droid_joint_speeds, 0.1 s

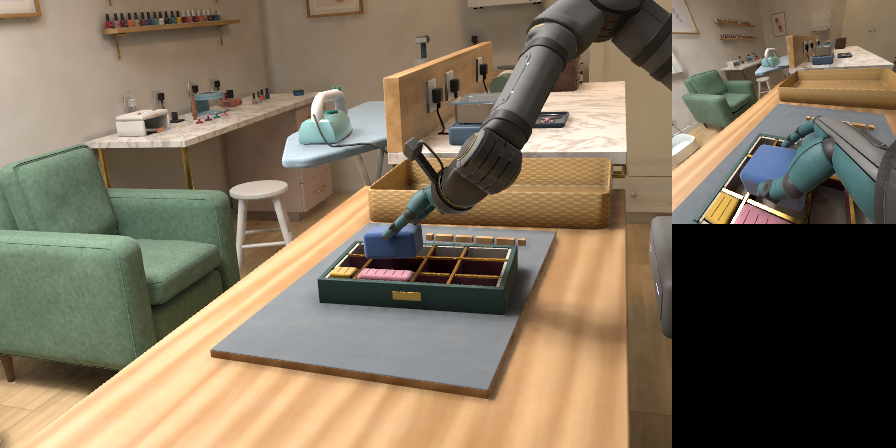R joints 12 44 55 110 81 -82 19, 533 120 103, 76 6 -64, 1 -100 -8, 36, tips 13 5 105, 12 70 105, 5 38 52. Torso joints 523. Base. Camera 253 1054 409, 36 -89 -29, -93 -35 -8

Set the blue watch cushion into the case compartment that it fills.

[-0.05, 0.08, -0.07, -0.01, -0.04, -0.03, 0.09, 0.75, 0.000, 0.000, 0.000, 0.000, 0.000, 0.000, 0.000, 0.000, 0.000, 0.000, 0.000, 0.000, 0.00]
